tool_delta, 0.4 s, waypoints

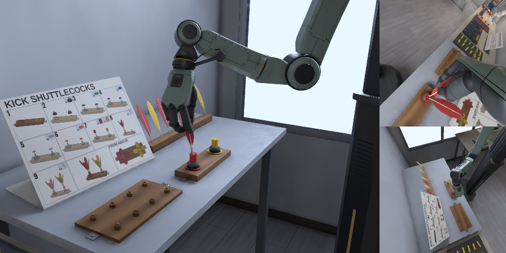R -3 341 1030, 15 96 25, -40 29 -87, 0, tips 19 46 148, 30 62 149, 3 60 149, -13 51 68. Base. Camera 1344, 0 31 95, 100 -1 0

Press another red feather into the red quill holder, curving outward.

R500498501498499499500t503528488i496486494m503486492r500500500 B500500500
